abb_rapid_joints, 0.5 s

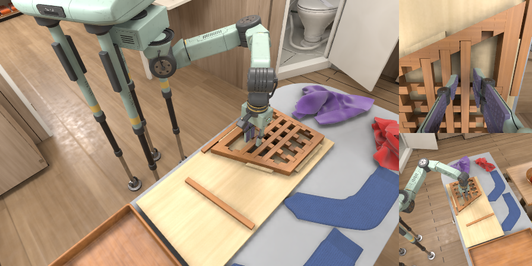R joints -33 103 81 106 75 95 38, 666 -176 55, 0 1 -100, -92 39 0, 28. Torso joints 579. Camera 783 -760 735, -33 59 -74, 91 41 -9
MoveAbsJ [-32.6,102.6,81.2,105.8,75.4,95.2,38.1], vmax, fine, tool0;
g_MoveTo 28.2;
Set_torso [578.8];

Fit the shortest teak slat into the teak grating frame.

MoveAbsJ [-32.1,105.9,76.5,113.9,70.0,95.7,28.2], vmax, fine, tool0;
